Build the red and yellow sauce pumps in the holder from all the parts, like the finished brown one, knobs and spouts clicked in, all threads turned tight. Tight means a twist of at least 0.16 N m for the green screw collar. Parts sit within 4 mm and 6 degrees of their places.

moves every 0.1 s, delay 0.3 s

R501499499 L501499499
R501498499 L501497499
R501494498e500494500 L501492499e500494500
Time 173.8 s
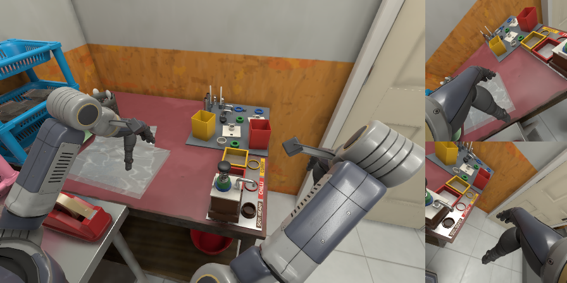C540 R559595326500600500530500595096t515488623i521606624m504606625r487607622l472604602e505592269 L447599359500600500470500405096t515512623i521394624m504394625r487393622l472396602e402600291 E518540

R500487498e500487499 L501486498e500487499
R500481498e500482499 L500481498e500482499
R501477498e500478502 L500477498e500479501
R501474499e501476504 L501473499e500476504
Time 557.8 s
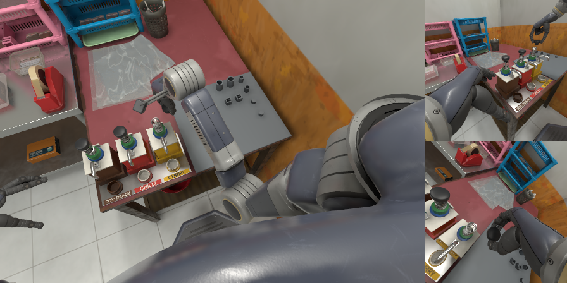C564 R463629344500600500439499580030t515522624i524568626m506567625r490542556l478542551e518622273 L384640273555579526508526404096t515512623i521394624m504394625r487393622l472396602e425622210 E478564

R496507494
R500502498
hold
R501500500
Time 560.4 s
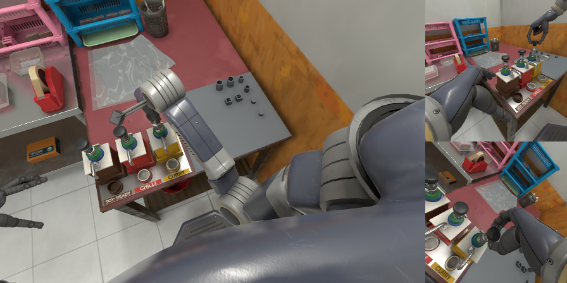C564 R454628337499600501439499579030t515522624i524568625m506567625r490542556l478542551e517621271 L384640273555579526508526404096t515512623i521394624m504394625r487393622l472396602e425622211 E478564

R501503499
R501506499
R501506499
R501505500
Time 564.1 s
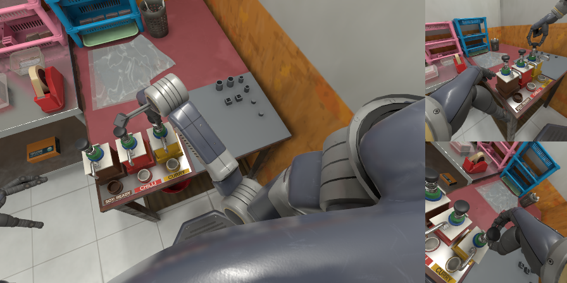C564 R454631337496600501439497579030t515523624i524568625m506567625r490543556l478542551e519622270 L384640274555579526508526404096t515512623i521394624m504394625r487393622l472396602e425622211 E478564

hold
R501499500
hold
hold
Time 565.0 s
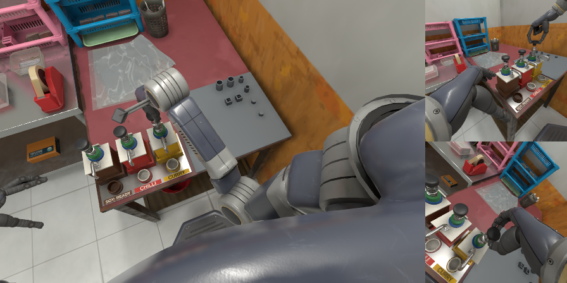C564 R454628337495600499439498579030t515523624i523569625m506568626r490543556l478542551e518622271 L384640273555579526508526404096t515512623i521394624m504394625r487393622l472396602e426622211 E478564

R501503499
R501503499
R501503499501500500500
R501504499502500499500
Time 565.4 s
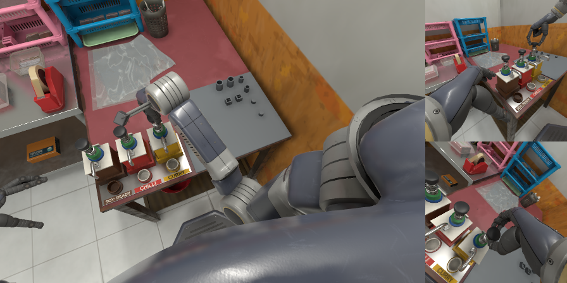C564 R454631337495600499439498579029t515523624i524568625m506567625r490543556l478542551e519622270 L384640273555579526508526404096t515512623i521394624m504394625r487393622l472396602e426622210 E478564

hold
hold
R502499500
R502495499
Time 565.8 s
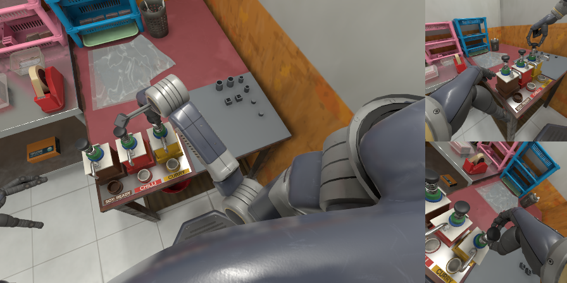C564 R454632337495600501439496579029t515523624i525568625m506567625r490543556l478542551e520623270 L384640274555579526508526404096t515512623i521394624m504394625r487393622l472396602e425622211 E478564

R502491499501500500500
R502490499502500500500
R502493499502500500500
R502496499
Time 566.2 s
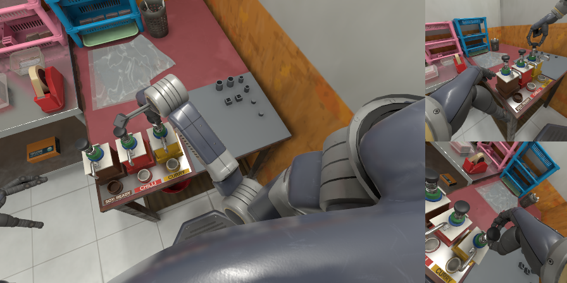C564 R454631337496600501439497579029t515523624i525568625m506567625r490543556l478542551e520622270 L384640274555579526508526404096t515512623i521394624m504394625r487393622l472396602e425622211 E478564

hold
hold
hold
R502504500
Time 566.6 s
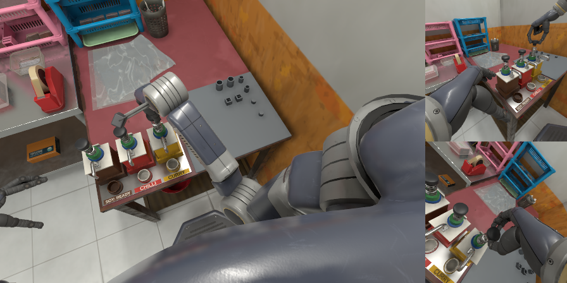C564 R454628337496600503439495579029t515523624i525568625m506567625r490543556l478542551e519622270 L384640273555579526508526404096t515512623i521394624m504394625r487393622l472396602e425622211 E478564

R502507500
R502507499
R501504499
R501503499t503523494m500491498
R501503499
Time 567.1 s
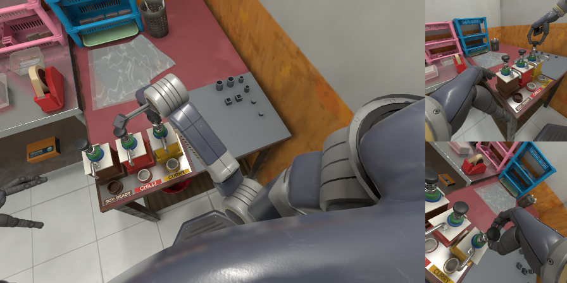C564 R455630337496600503439495579029t515523624i525568625m506567625r490543556l478542551e520623270 L384640273555579526508526404096t515512623i521394624m504394625r487393622l472396602e426622211 E478564

R501503500
R501503500499500499500
hold
hold
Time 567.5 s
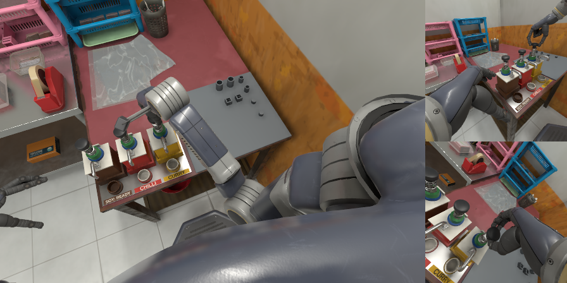C564 R455632337496600503439495579029t515523624i525568625m507567626r490543556l478542551e521623270 L384640273555579526508526404096t515512623i521394624m504394625r487393622l472396602e426622211 E478564

hold
R500501499500500499500
R500502499499500499500
R500503499499500499500
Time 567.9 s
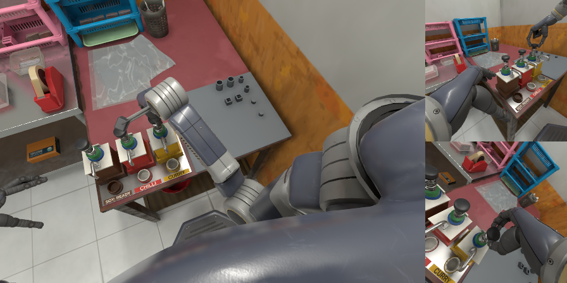C564 R455633337497600502439496579029t516523624i525568625m507567626r490543556l478542551e521623270 L384640273555579526508526404096t515512623i521394624m504394625r487393622l472396602e426622211 E478564

R501503499
hold
hold
R501501499
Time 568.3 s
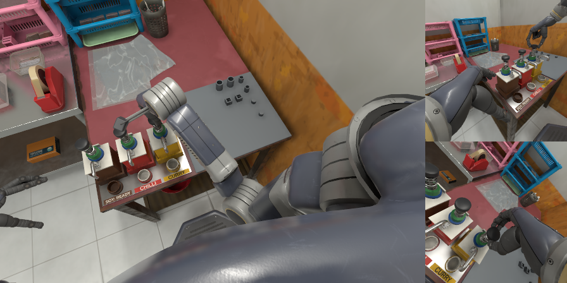C564 R454634337499600501439498579029t516523624i525568625m507567626r490543556l478542551e521623270 L384640273555579526508526404096t515512623i521394624m504394625r487393622l472396602e426622211 E478564

hold
hold
hold
R502500500t502512497i498493498m500495498
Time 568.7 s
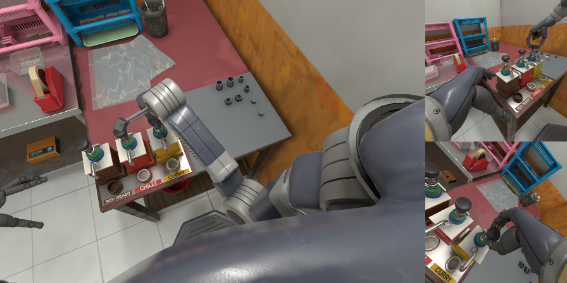C564 R454634336498600501439498579029t516523624i525568625m507567626r490543556l478542551e521623270 L384640273555579526508526404096t515512623i521394624m504394625r487393622l472396602e425622211 E478564

R502499500t501500500i500499500m500499500
Rt500499500i500502500m500502500
R501497499t499498500i500503500m500503500
R501493499t499497500i500504500m500504500
R501488499t499493500i500508500m500511500r500499502l500499501
R501487500t500495500i500506500m500509500r500500504l500500503
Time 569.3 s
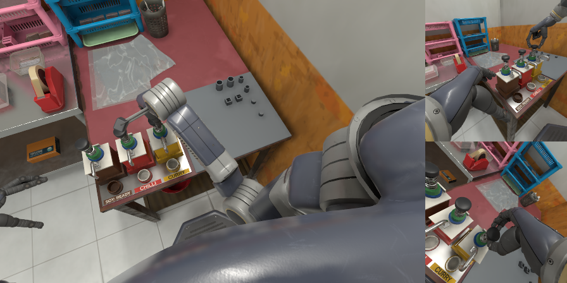C564 R454634337499600501439498579032t516520624i525569625m507568626r490543556l478542551e521623270 L384640273555579526508526404096t515512623i521394624m504394625r487393622l472396602e425622211 E478564

R501490500t500498500i499504500m500506499r500498506l500499504
R501494500i499501500m500501499r500499503
R502497499r500497504l501498505
R502499499r500498503l501498503
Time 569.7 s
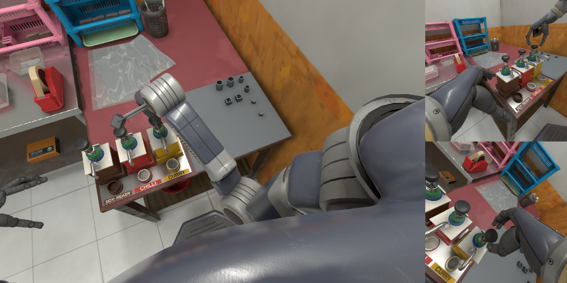C564 R454630336499600501439498579046t515515624i525576625m507577626r490542558l478541552e519622271 L384640273555579526508526404096t515512623i521394624m504394625r487393622l472396602e426622211 E478564

Rl501499503
Rr500500502l500500502
hold
Rt500505500i500495500m500495500r500501502l500500501
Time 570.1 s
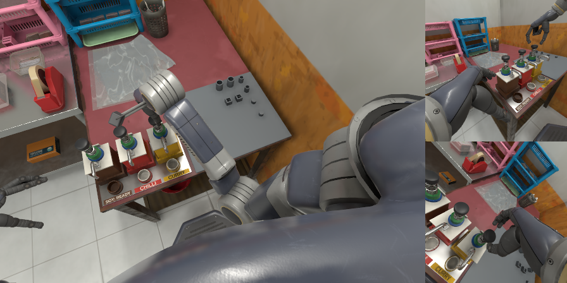C564 R454628336498600501439498579047t515516624i524577625m507578625r490540563l479539558e518621271 L384640273555579526508526404096t515512623i521394624m504394625r487393622l472396602e426622211 E478564

R502499499499500499500e495498498
Rt500505500i500495500
Rt500504500i500495500m500495500
R501499499t500504500i500495500
Rt500504500i500495500m500495500
